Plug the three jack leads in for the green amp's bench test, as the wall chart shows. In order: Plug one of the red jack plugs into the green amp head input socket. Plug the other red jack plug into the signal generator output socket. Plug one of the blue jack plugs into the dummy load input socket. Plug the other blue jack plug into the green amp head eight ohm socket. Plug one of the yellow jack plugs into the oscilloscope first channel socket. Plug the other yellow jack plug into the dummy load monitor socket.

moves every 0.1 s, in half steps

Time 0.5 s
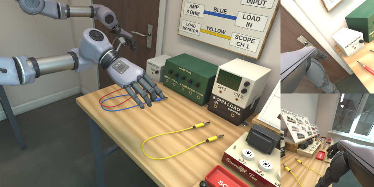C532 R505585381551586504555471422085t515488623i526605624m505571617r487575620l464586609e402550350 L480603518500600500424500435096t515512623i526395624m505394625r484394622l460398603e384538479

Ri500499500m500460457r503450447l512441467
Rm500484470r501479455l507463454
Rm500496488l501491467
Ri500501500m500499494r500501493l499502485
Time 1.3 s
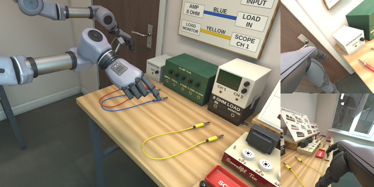C532 R503586381549587507555475420061t515493624i525594626m505544574r489540566l473538560e401550349 L478605519499600501425500434096t515512623i526395624m505394625r484394622l460398603e383539479

R460532491519504514500t500511500i499490495 L439540524503492505500
R450540488525504520500t500510498i499490491 L421550529503492505500
R444542488528506522500t500510493i499491487 L410554530505492507500
R447540488527504521500t500510489i499491489 L407550527506492508500
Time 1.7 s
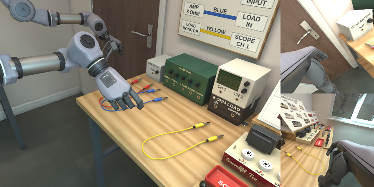C532 R492595379537590522554498416039t515507620i524580614m505544574r489540566l473538559e396546342 L461615525495600503429498430096t515512623i526395624m505394625r484394622l460398603e372546478

R452538488525504520500t500510486i499491493 L404548525506492508500
R461532490521504516500t500510490i499490497 L399546521505494510500
R476520495513502509500t500510495i499494499 L400542517505494510500
R489508498506500505500t500510499i499495500 L399538515508494509500
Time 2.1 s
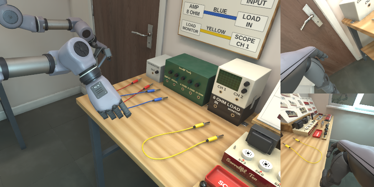C532 R485600378529590533552514416021t515520608i523570609m505544574r489540566l473538559e393542335 L440624529488599507433497426096t515512623i526395624m505394625r484394622l460398603e358552476

Rt500505500i500496500 L397536508508494509500
R498500499 L392532501508496509500
Rt500501500 L394526497508498509500
L390524489506498511500
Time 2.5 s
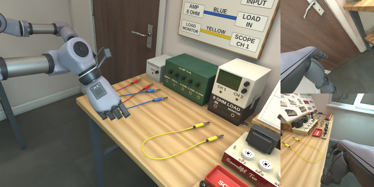C532 R484600378529590533552514416015t515525609i523566609m505544574r489540566l473538559e393541334 L417630530482598512435497424096t515512623i526395624m505394625r484394622l460398603e342556471

Rt500502500 L391518482505500510500
Rt500500499i500498500 L392512475505500510500
Rt500504498i499494498m500500498r500500498l500500498 L396506467506500508500
Rt499500500i500500501m500499500r500500499l500499500 L400500460505502507500
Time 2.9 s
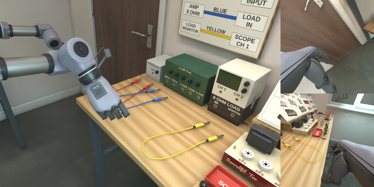C532 R484600378529590533552514416011t516527607i522562608m505544573r489540565l473538558e393541334 L394632524476596516435496424096t515512623i526395624m505394625r484394622l460398603e324557463

Rt500501501i500502501m500500501l500500501 L402494454502502507500
Rr500500501l500500501 L406488447502502507500
L410482439500504506500
R500500500 L413474435499504504500
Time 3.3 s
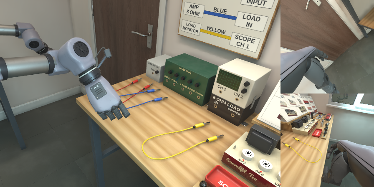C532 R484600378529590533552514416012t515527609i523565610m505544574r489540566l473538560e393541334 L374629512473595517433494426096t515512623i526395624m505394625r484394622l460398603e305552452

L419468434499502504500
L428464437499502504500
L437464442497502503500
L453470456497502503500
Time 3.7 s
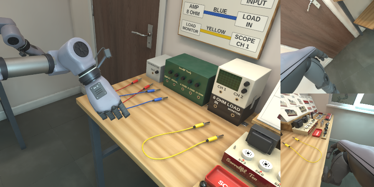C532 R484600378529590533552514416012t515527609i523565610m505544575r489540566l473537560e393541335 L360622500471594517432492427096t515512623i526395624m505394625r484394622l460398603e290542442

L471480472
L486488485
hold
hold
